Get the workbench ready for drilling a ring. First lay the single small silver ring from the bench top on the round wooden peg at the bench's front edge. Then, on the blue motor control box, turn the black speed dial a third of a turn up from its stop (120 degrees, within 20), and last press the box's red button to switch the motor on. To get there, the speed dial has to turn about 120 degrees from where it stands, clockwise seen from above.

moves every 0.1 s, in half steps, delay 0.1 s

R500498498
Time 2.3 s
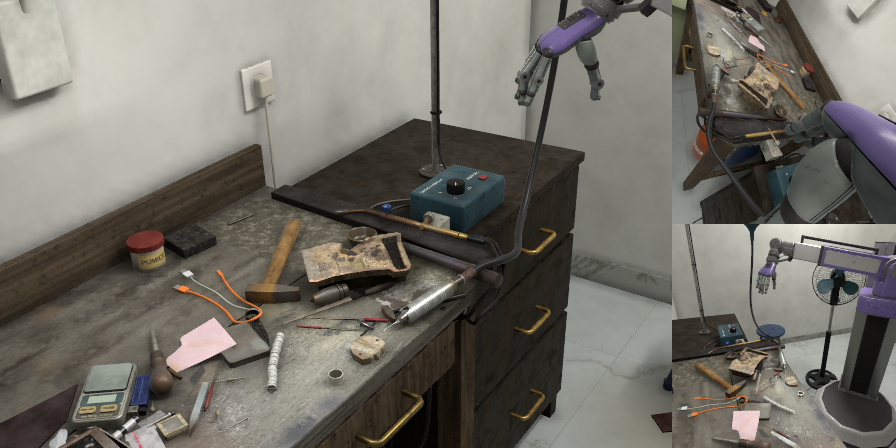C528 R581607551500600500401500489093t515490622i521603619m504605623r487605619l472601598e615559534

hold
Ri501500500r500493502l500498501
Ri502500500m501500500r500464501l501481507
Rm502500500r501442485l504457503
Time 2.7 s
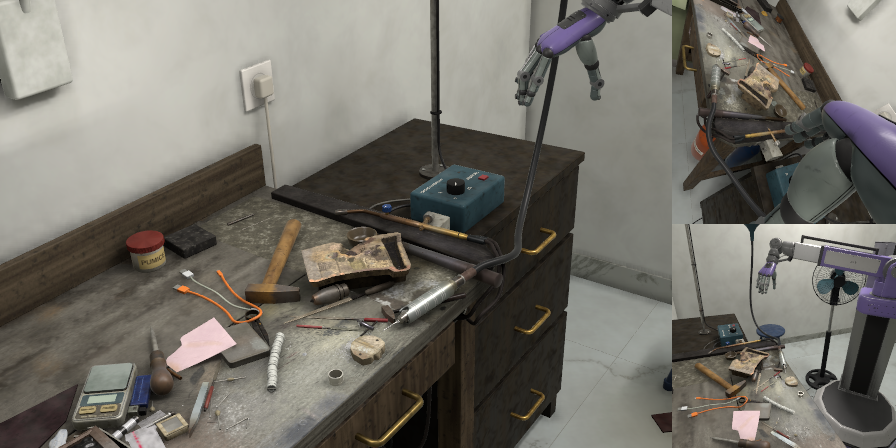C528 R581607551500600500401500489093t515490622i521603619m504605623r487604620l472601599e615559534

Rm502500500r503440464l509440482
Ri501500500r504463462l509452467
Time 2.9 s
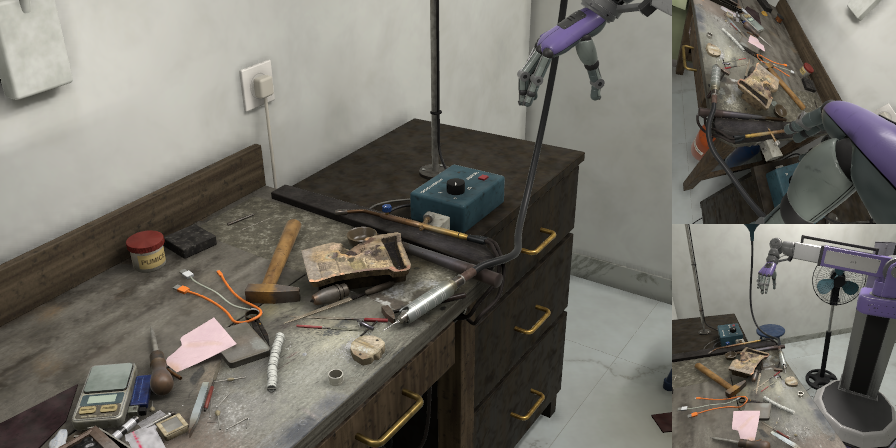C528 R581607551500600500401500489093t515490622i523603619m505605623r487570620l473581605e615559534

Rr503485473
Rr501496488l502495487
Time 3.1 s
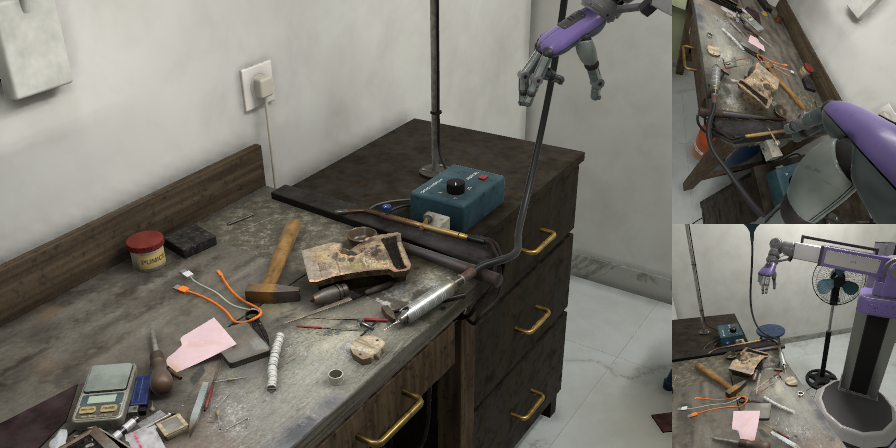C528 R581607551500600500401500489093t515490622i523603619m506605623r490536591l479539587e615559534

Rr500498494l502499494
R488506490t500504500i500497501m500496500r500499497
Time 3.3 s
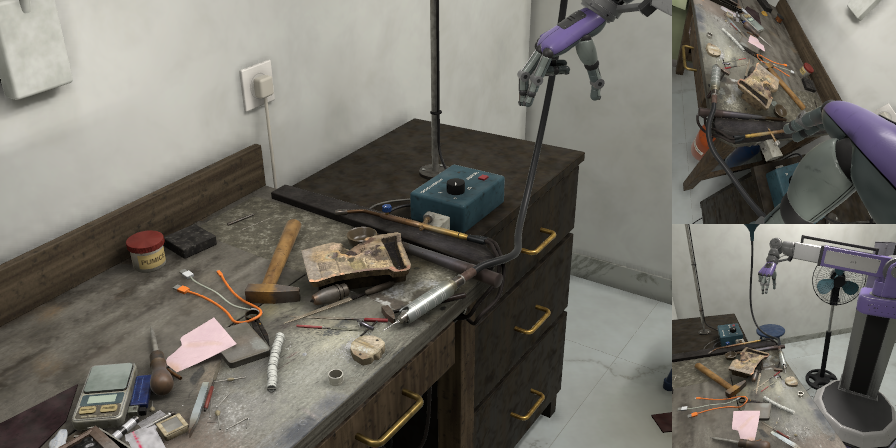C528 R581607551500600500401500489093t515490622i524603619m506605623r491532581l481533574e615559534

R472516474500502500500t500507500i500494502m500493500l501499498
R450528455t500510500i500491503m500490500
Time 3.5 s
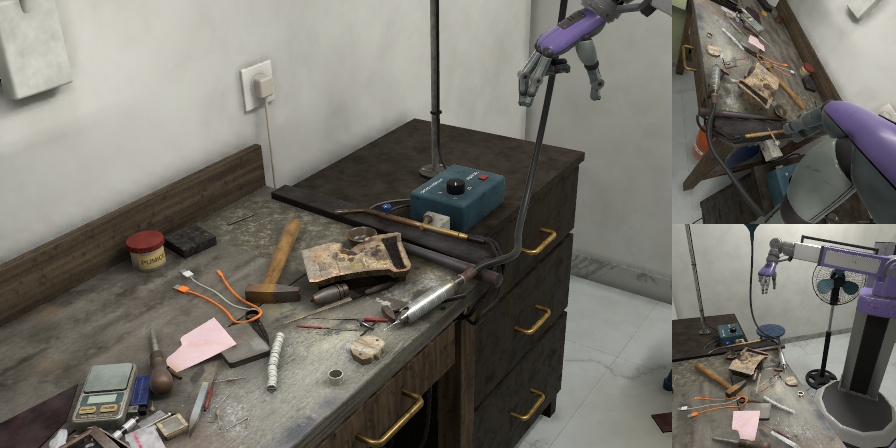C528 R581607550500600500401500489093t515491622i524603619m506604623r491531579l481533571e614560533

R434534440500504500500t500511500i500492502m500489500
R424538431500504500500t500511500i500491502m500489500
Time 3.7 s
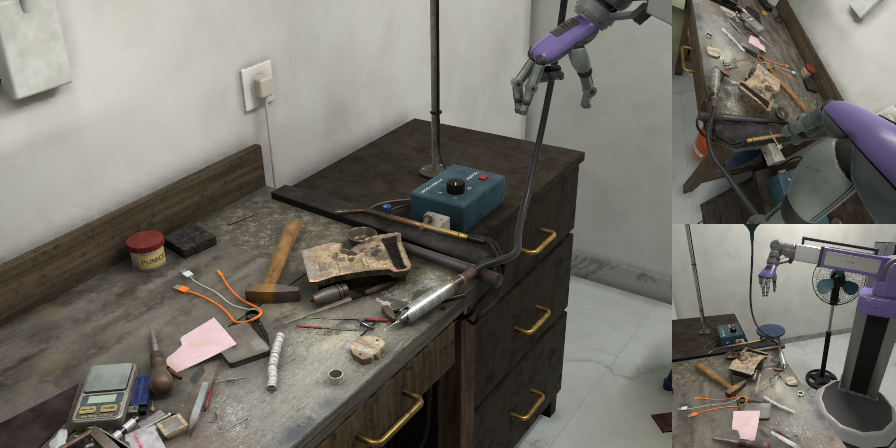C528 R577610547500600500401500489086t515497622i524597621m506598623r491531579l481532571e611562530

R419540426500506500500t500511500i500491501m500489500
R417542424500506502500t500510500i500490501m500489500
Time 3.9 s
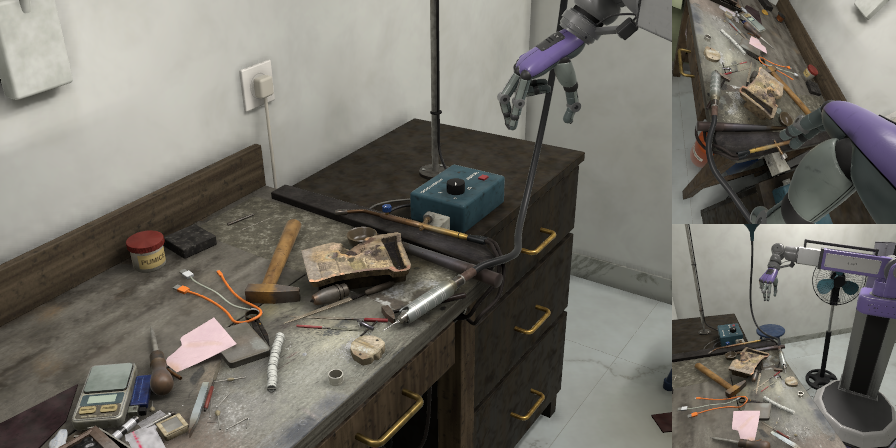C528 R570613541500600500400500491073t515504622i524592622m506591623r491531578l481532571e605565524

R415542422500506502500t500507500i500489500m500489500
R415540422500506502500t500506500i500489500m500489500
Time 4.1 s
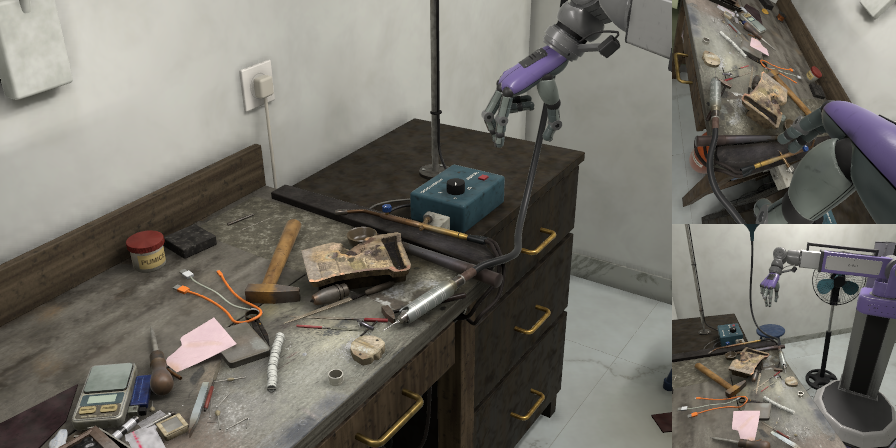C528 R562617534500600500400500493059t515510622i524586623m506584623r491531578l481532571e599568517

R415540422500506500500t500505500i500490500m500495500
R415540422500508500500t500506500i500496500m500495500
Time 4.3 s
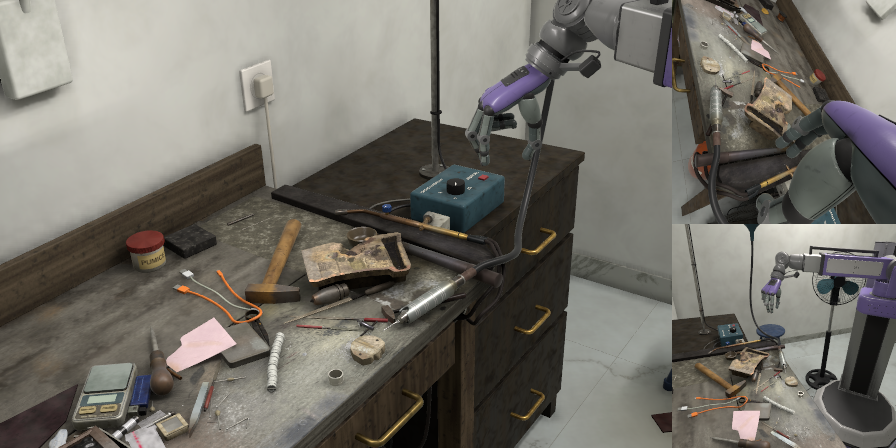C528 R554621526500600500400500495048t515514622i524579623m506577623r491531578l481532571e593572510

R415538422500508502500t500507500i500496500m500496500
R415536422500508502500t500497500m500499500
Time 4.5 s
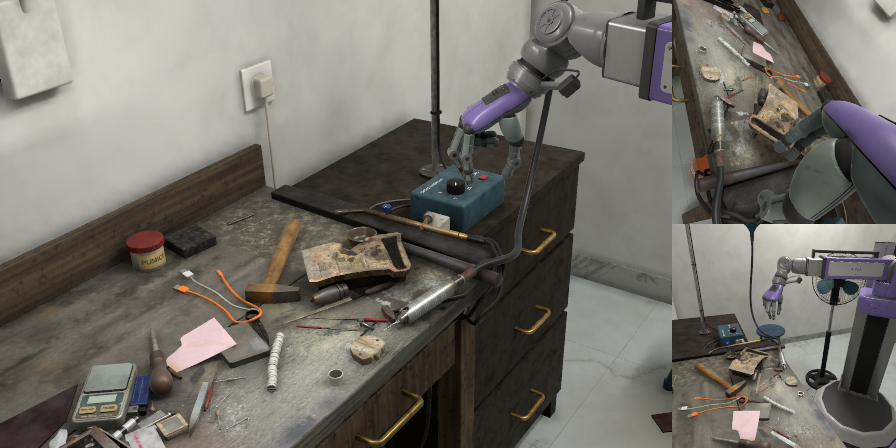C528 R546625519501600500400501497041t515518622i524574623m506575623r491531578l481532571e587575503

R415534424500506502500t500505498i499492499m500495498r500499497l501500498
R415536422500506502500t500501500i500499500m500499500r500500499l501500500
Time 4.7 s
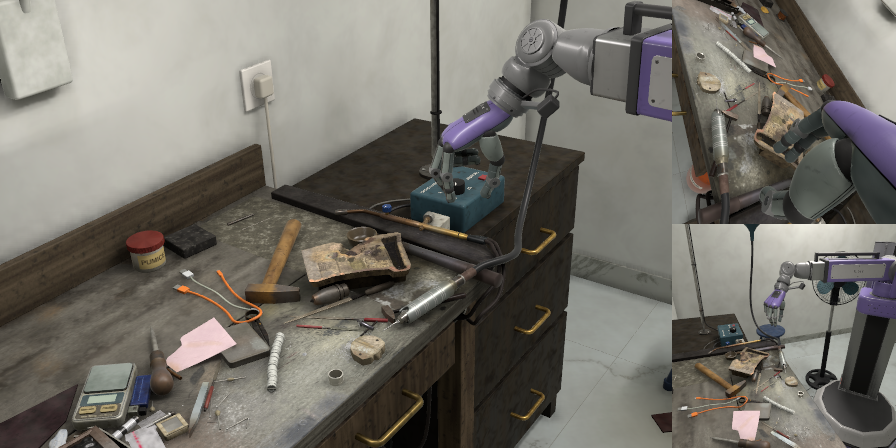C528 R537629512501600500400501500037t515520622i524572623m506572623r491531578l481532571e581578496

R415538422500506502500t500502500
R415542422500506502500t501510498i500497499m500496499r500500499l501500499
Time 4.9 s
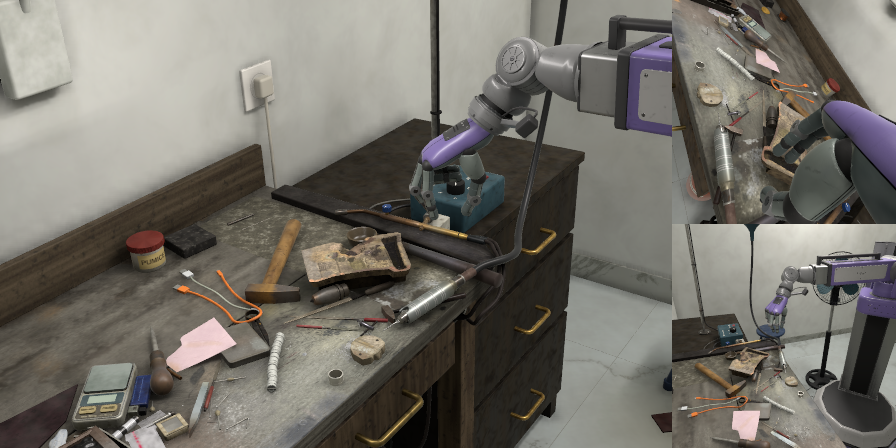C528 R529632505501600500400501502032t515522621i523568623m506570622r491531577l482532570e574580490

R417544426500506502500t500501500i500501500m500501500r500500501l500500501
R417546426500506502500t500503500i500499500m500499500r499500500
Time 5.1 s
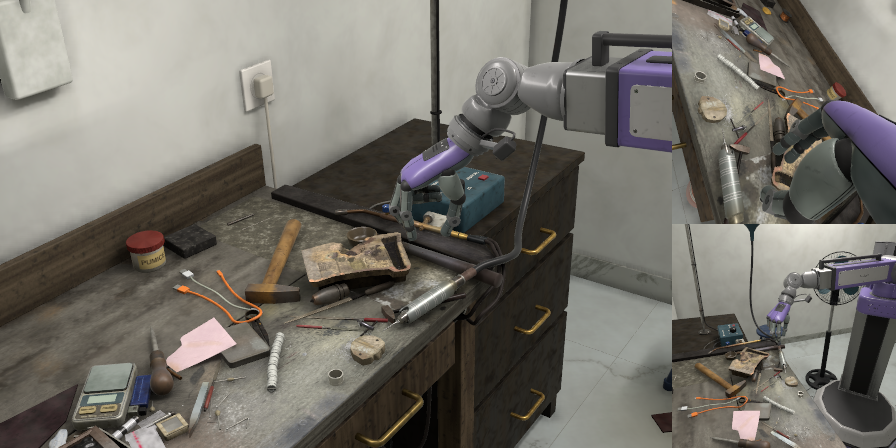C528 R521636497501600500400501504031t515523622i524569623m506570623r491531578l482532570e568584484

R420550428500506502500t499497501i500503501m500503501r500500501
R425550433500506500500
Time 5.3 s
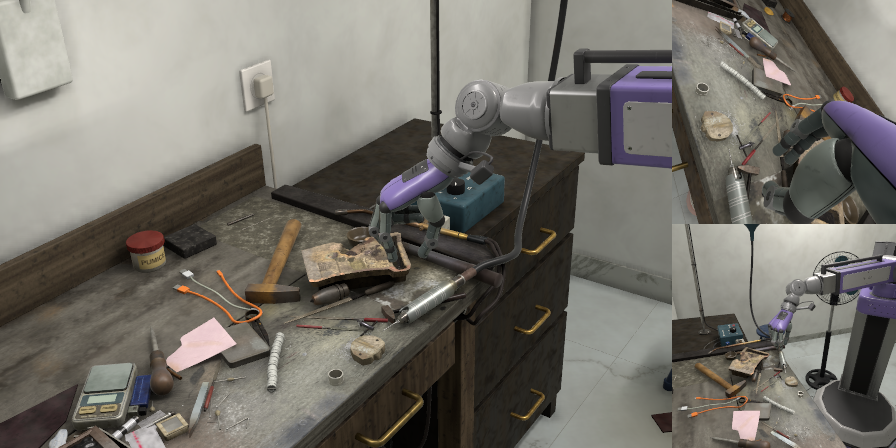C528 R513641491500600500400500506029t516525621i524569623m506570622r491531578l481532570e561587478

R434544440
R445534450500504502500r500500499
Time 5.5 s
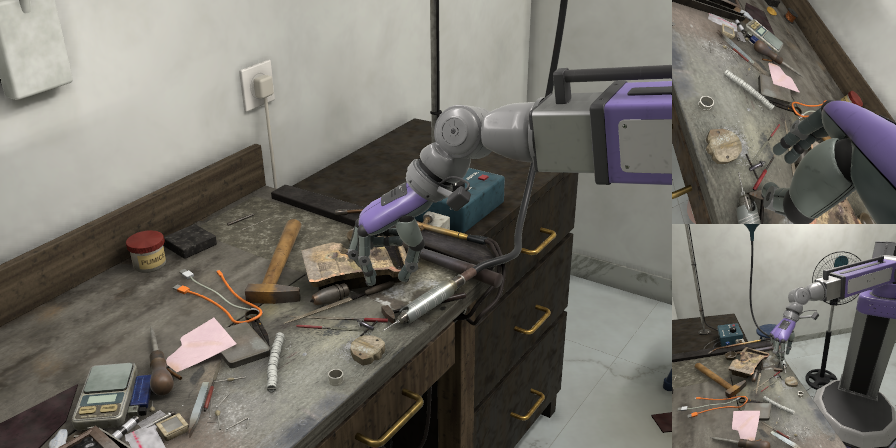C528 R506646484501600500400501508031t515524622i524571623m506571623r491531579l481532571e555592472

R455526461
R472516474
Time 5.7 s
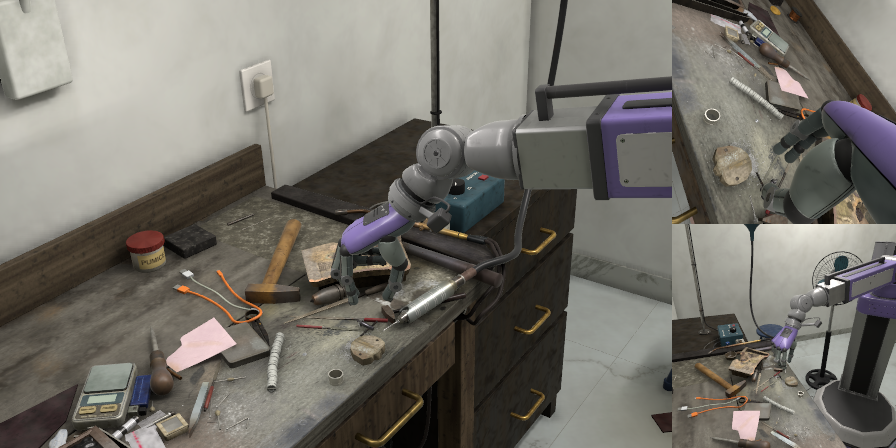C528 R500650479501600500400501509032t515524622i523571623m506571623r491531579l481532571e549595468

hold
R497500496
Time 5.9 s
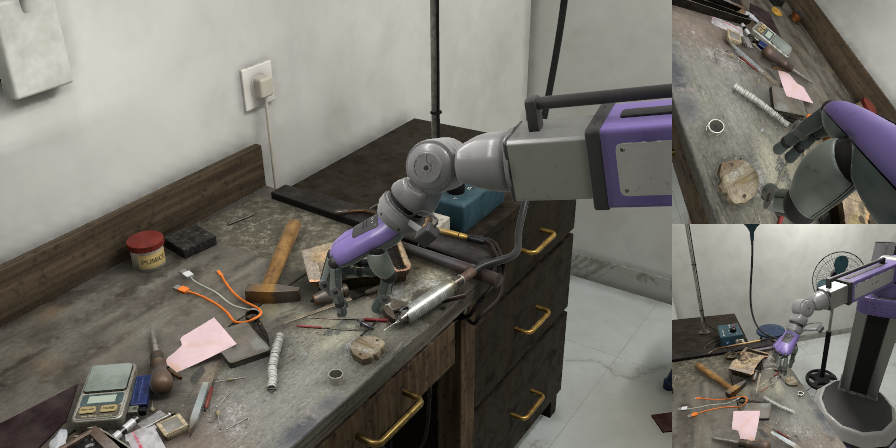C528 R497652476500600501400500509032t515524622i523571623m506571623r491531578l481532571e547596466

hold
hold
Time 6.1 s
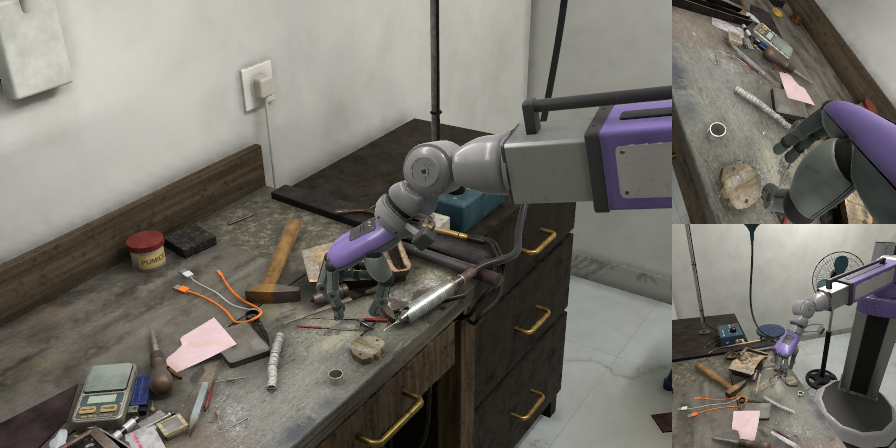C528 R496652475500600501400500509032t515524622i523571623m506571623r491531578l481532571e546597465

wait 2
R502498502
R502496502
hold
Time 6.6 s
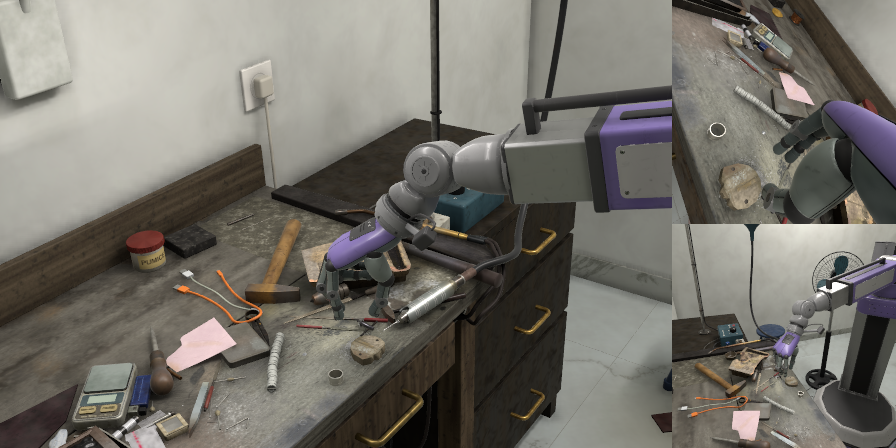C528 R496652476500600501400500509032t515524622i523571623m506571623r491531578l481532571e546597465

hold
hold
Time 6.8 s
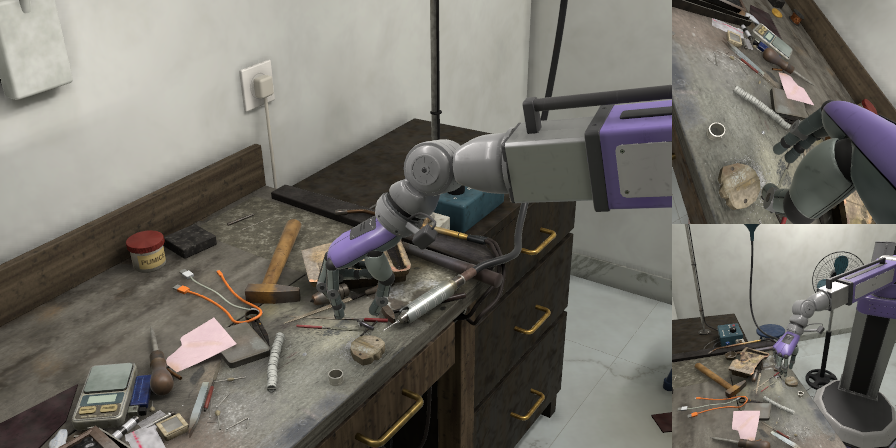C528 R496652476500600501400500509032t515524622i523571623m506571623r491531578l481532571e546596465

R496504488
R490508475
R484512460
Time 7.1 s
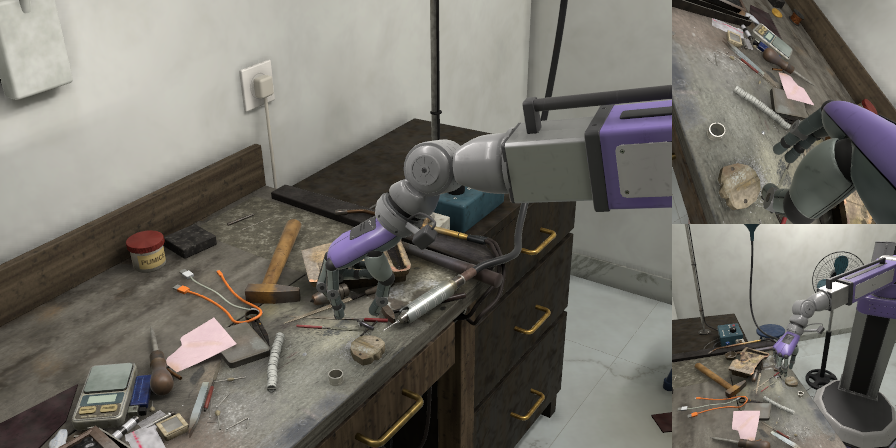C528 R496652475500600501400500509032t515524622i523571623m506571623r491531578l481532571e546597465

R480514453
R477516447
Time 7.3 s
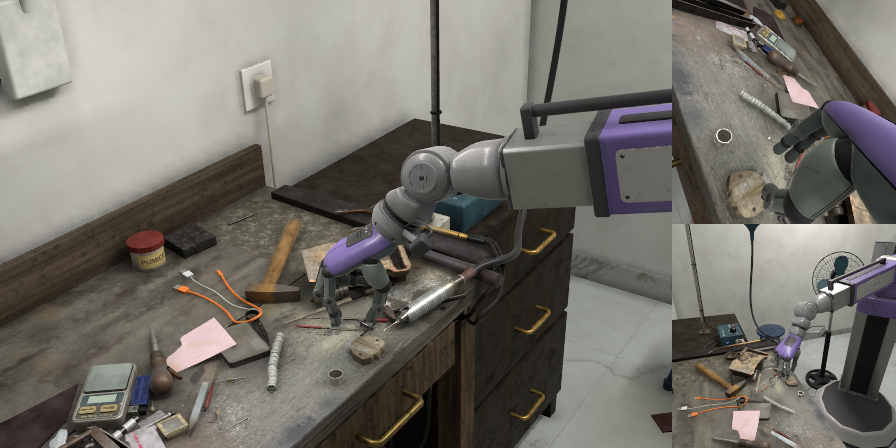C528 R495653472500600501400500509032t515524622i523571623m506571623r491531578l481532571e545598462

R477520443
R477526447
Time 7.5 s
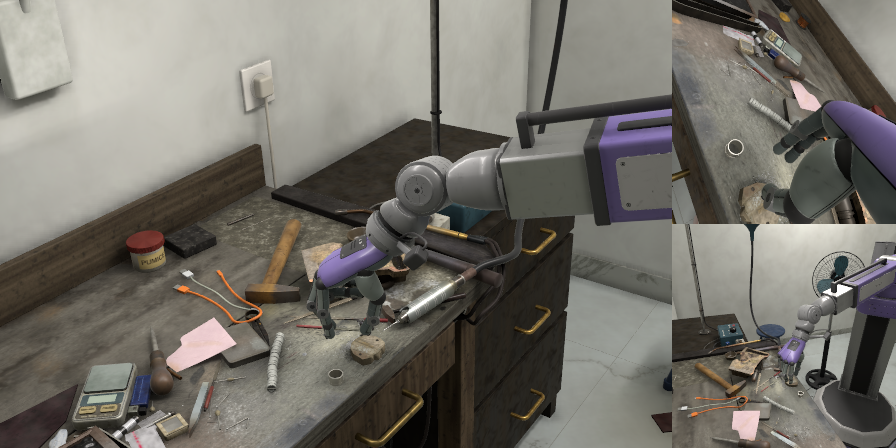C528 R492655467500600501400500509032t515524622i523571623m506571623r491531578l481532571e543599458

R483530454
R487532470
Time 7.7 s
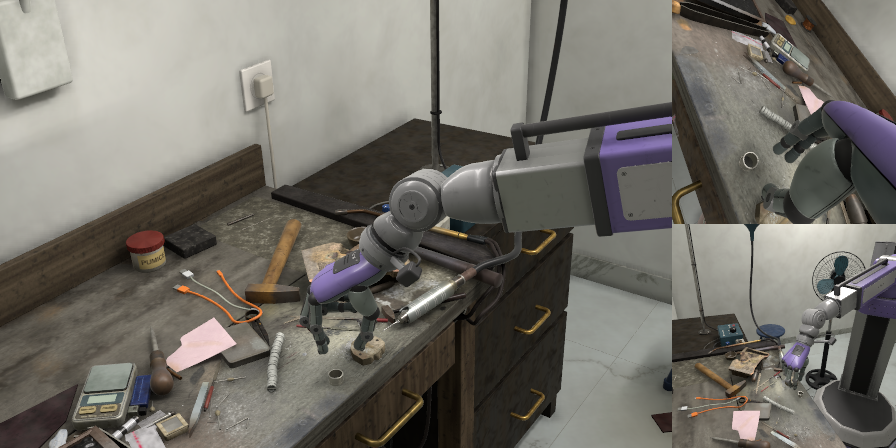C528 R490657461500600501400500509032t515524622i523571623m506571623r491531578l481532571e541601454

R493532483
R497528492
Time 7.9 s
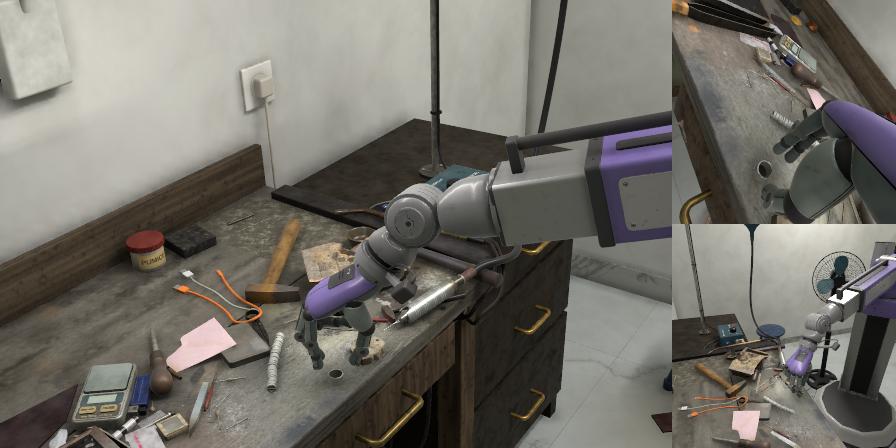C528 R489660458500600501400500509032t515524622i523571623m506571623r491531578l481532571e540604451

R502520498
R502510500
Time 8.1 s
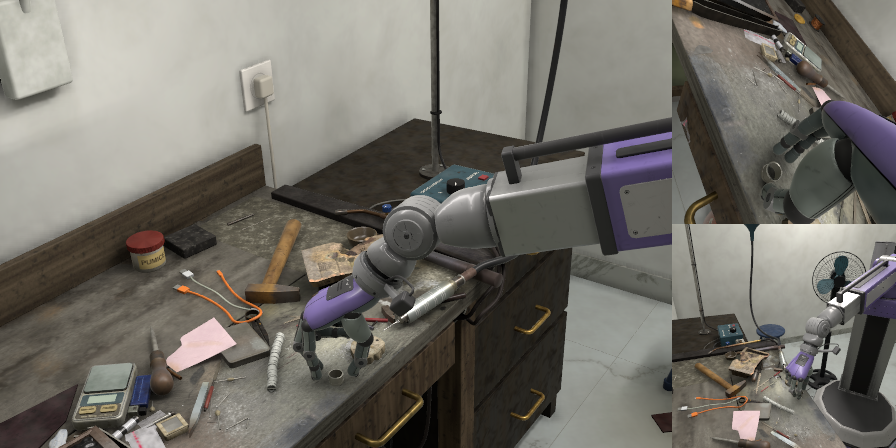C528 R488663457500600501400500509032t515524622i523571623m506571623r491531578l481532571e539606450

hold
hold
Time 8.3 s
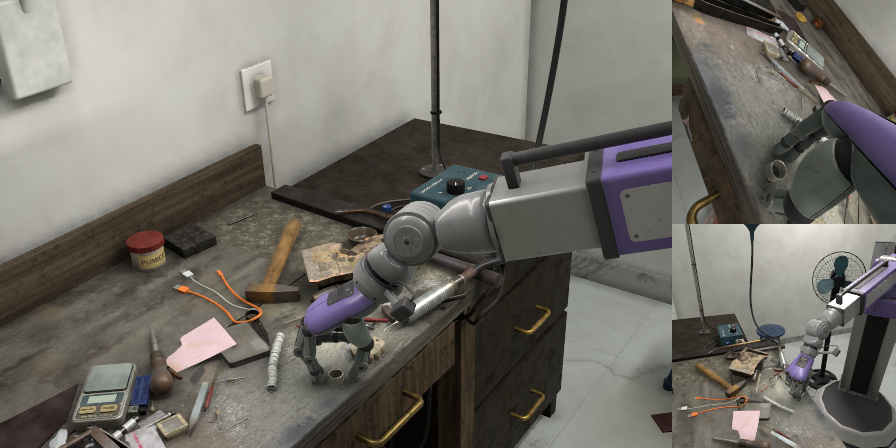C528 R488665457500600501400500509032t515524622i523571623m506571623r491531578l481532571e539607450

Rt500502500i500495500m500498500
Rt500505500i500492500m500495500
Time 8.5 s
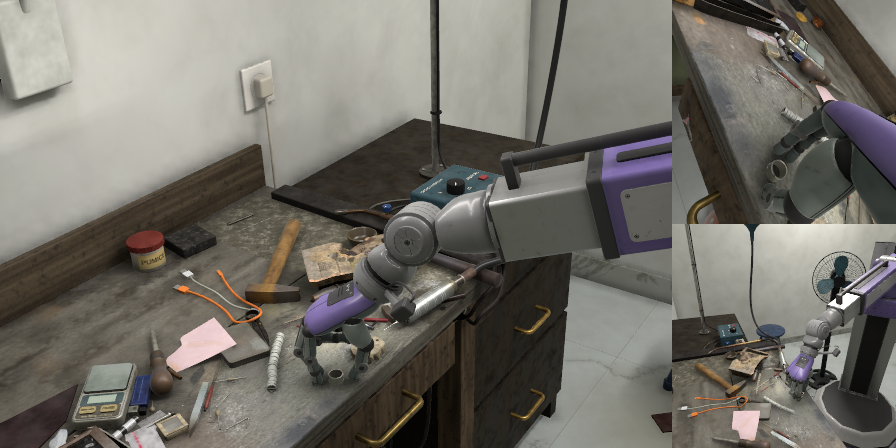C528 R488665457500600501400500509032t515524622i523571623m506571623r491531578l481532571e539607450

Ri500491499
Rt500505500i500492499m500495500
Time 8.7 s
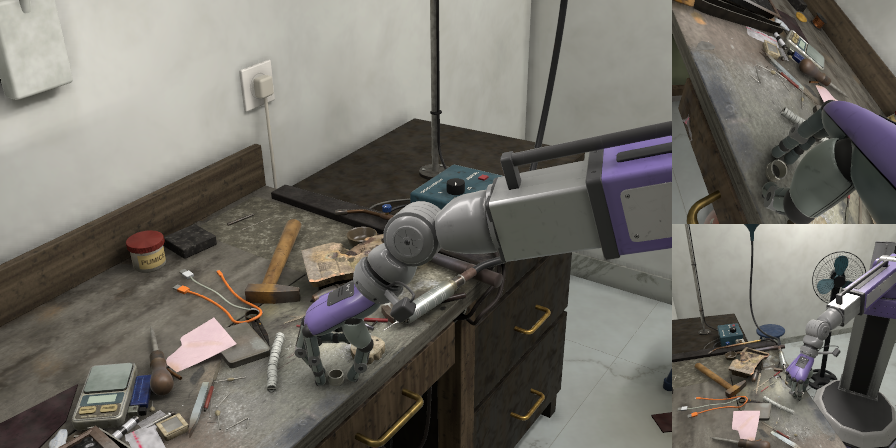C528 R488665457500600501400500509025t515526622i524565623m506568623r491531578l481532571e539607450

Rt500504500m500495500
Rt500504500m500495500
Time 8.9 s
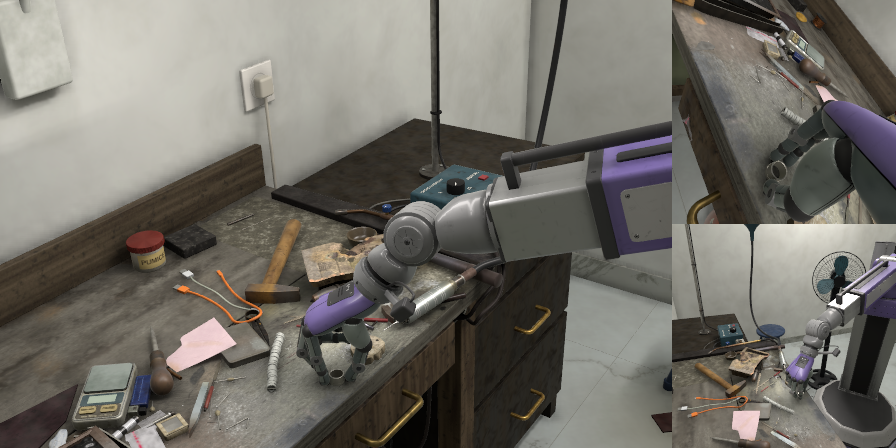C528 R488665457500600501400500509019t515528622i524561622m506565623r491531578l481532571e539607450

Rt500499500m500495500
Rt500499500i500501500m500495500
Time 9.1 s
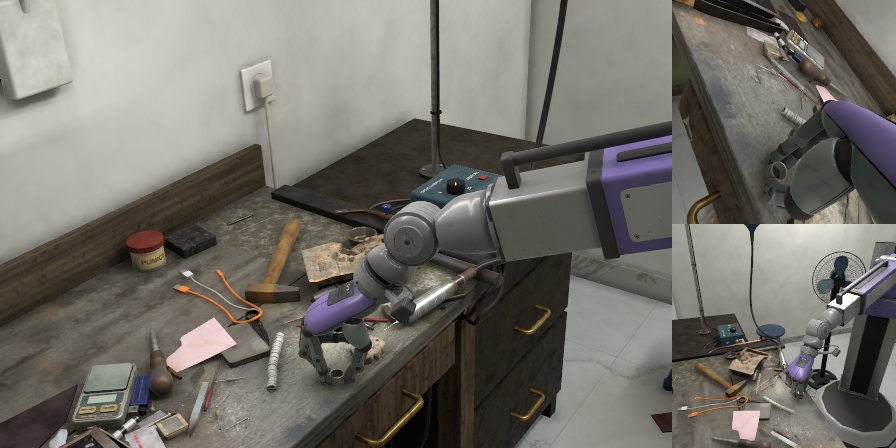C528 R488665457500600501400500509017t515529622i524560622m506562623r491531578l481532571e539607450

Rm500495500
Rm500495500
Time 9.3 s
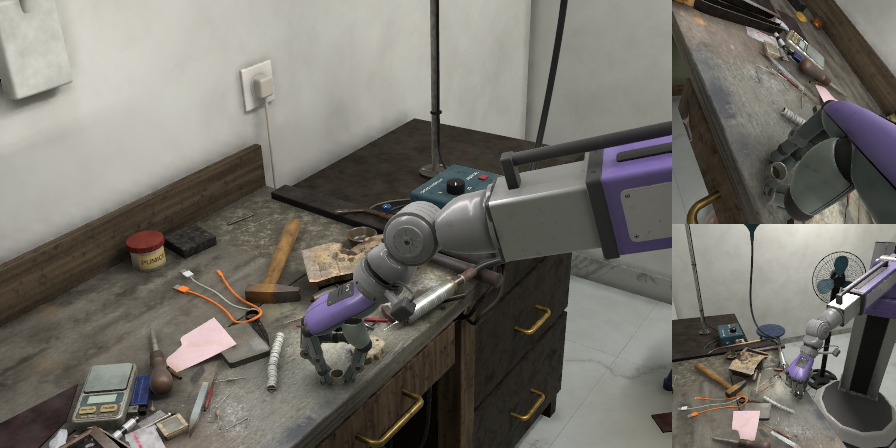C528 R488665457500600501400500509016t515529622i524560622m506559623r491531578l481532571e539607450

Rt500505499i500498500m500499499l501500500
Rt501510498i499495499m500497498r500499497l501500497
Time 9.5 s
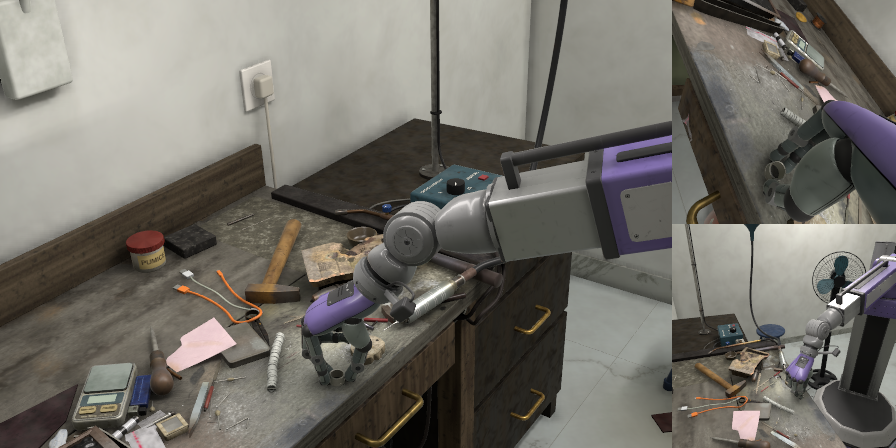C528 R488665457500600501400500509016t515528622i524561623m506557623r491531578l481532571e539607450

Rt501514496i499493498m500495497r500499496l502499496
Rr500499496
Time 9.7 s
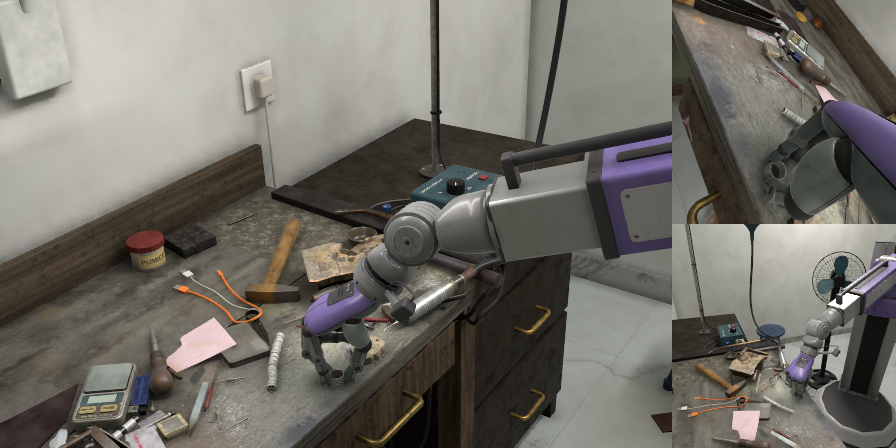C528 R488665457500600501400500509013t515530622i524560622m506557623r491531577l482532569e539607450

Ri499493498m500494497r500499496l502500496
R500490502r500499496l502500496
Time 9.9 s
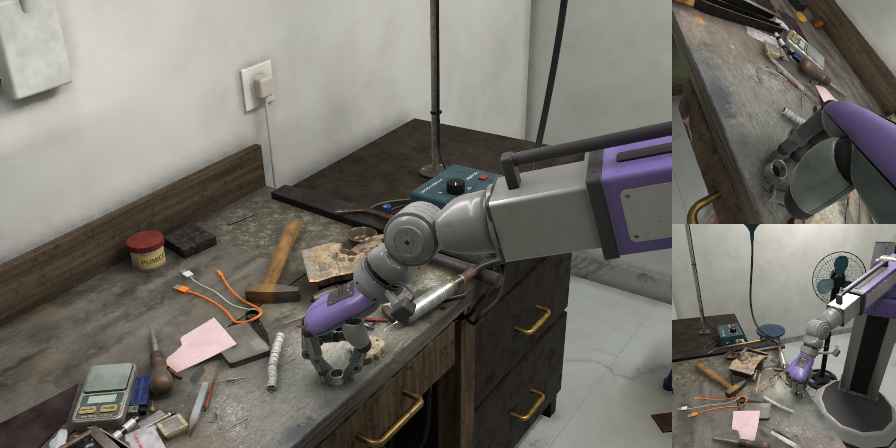C528 R488665457500600501400500509011t515531622i524559622m506557622r492530575l483531567e539607450

R502478502r500499496l501499496
R505466505m499495498r500499496l501499496
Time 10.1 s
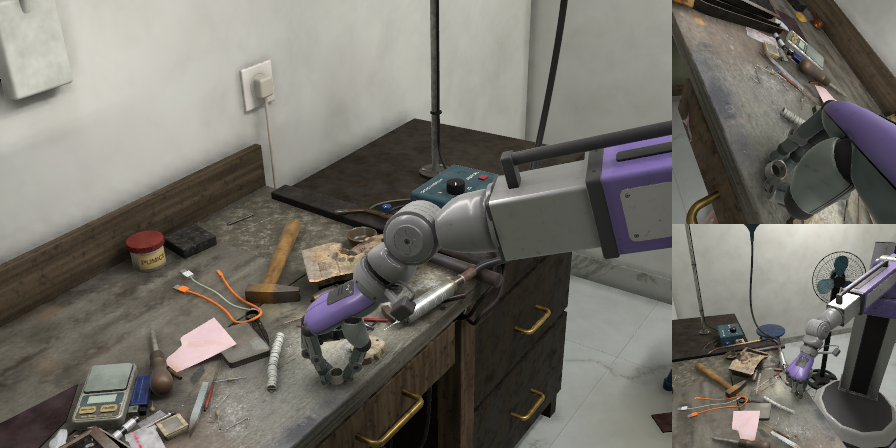C528 R488664457500600501400500509011t515531622i524559622m506556622r492530573l483531564e539607450

R510462511r500499496l500499496
R518470525r500499496
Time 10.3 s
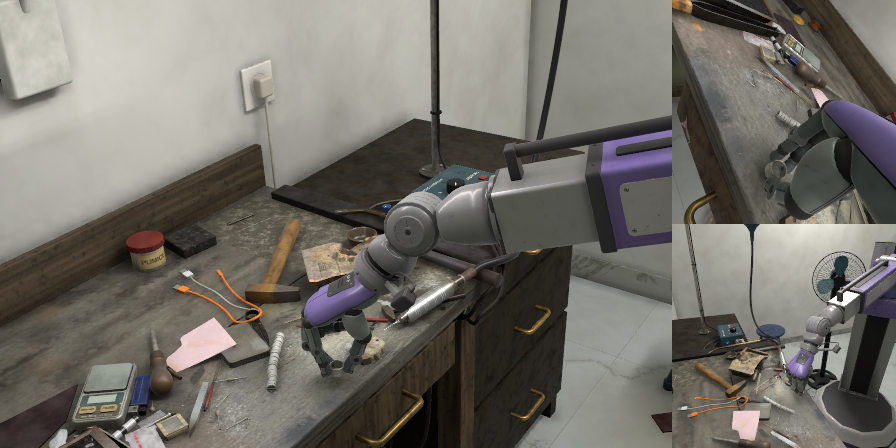C528 R489661458500600501400500509011t515531622i524559622m506556622r492529570l484530561e540605451

R528480538r500499496l500500498
R536490547r500500496l501501498
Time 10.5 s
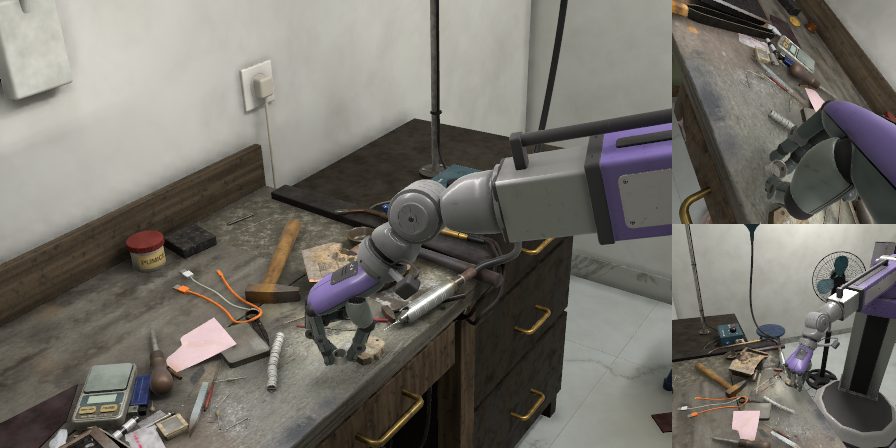C528 R490658460500600501400500509011t515531622i524559622m506556622r492528568l483530559e541602452

R538496549
R536504545
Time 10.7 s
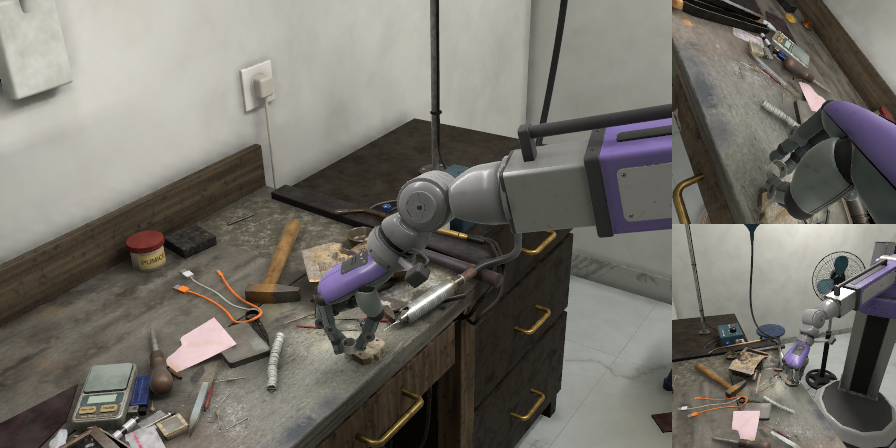C528 R494657465500600500400500509011t515531622i524559622m506556622r492528566l483530558e544601455

R530510538r500500497
R521516527
